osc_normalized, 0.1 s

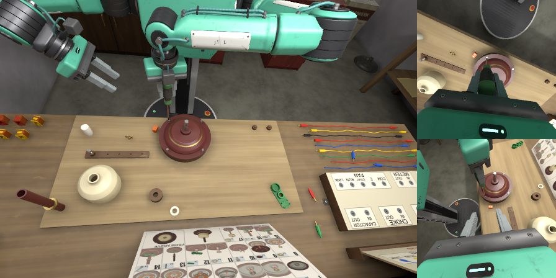R 413 -216 260, 0 67 -74, 100 1 1, 44. L 405 -62 216, 1 0 -100, -24 97 0, 29. Base. Camera 848 -26 694, -49 16 -86, 6 99 15

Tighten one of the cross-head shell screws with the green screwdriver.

[0.000, 0.000, 0.000, 0.000, 0.000, 0.000, 0.19, 0.000, -0.002, -0.005, 0.005, 0.002, 0.314, 1.00, 0.000, 0.000, 0.000]
